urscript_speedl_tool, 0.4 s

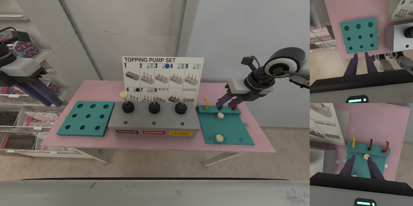R 341 404 304, 1 98 20, 100 0 -3, 48. L -384 306 240, 0 100 0, 100 0 -3, 28. Base. Head 0 52. Camera 513, 0 79 61, 100 0 0

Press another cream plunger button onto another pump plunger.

speedl(in_tool([-0.027, 0.070, 0.155, 0.00, 0.00, 0.00]), a=5) # right
rq_move(159) # right
speedl(in_tool([0.000, 0.000, 0.000, 0.00, 0.00, 0.00]), a=5) # left
rq_move(200) # left
set_base([0.000, 0.000, 0.000])
set_head([0.00, 0.00])
